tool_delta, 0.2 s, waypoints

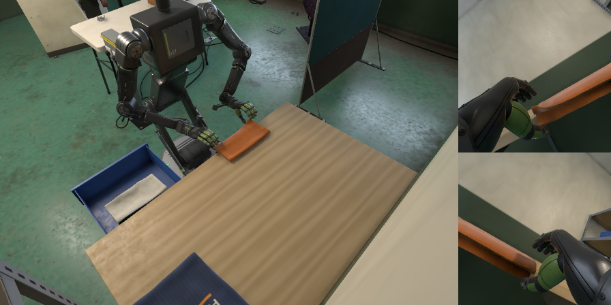R -119 1029 948, 68 47 -56, 32 -88 -35, 66, tips 15 5 124, 21 87 126, 4 87 125, -13 87 121, -28 89 109. L 56 1030 1115, 51 47 -72, -32 88 35, 66, tips 15 -6 124, 21 -87 125, 4 -86 125, -13 -87 122, -28 -89 109. Base. Camera 1849, -3 76 65, 100 5 0

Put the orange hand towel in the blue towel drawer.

R500497500496501499501t500501500i500501500m500501500r500501500l501500500 L501502500504500500501i500500500m500498500r500498500l500499500 B500500500
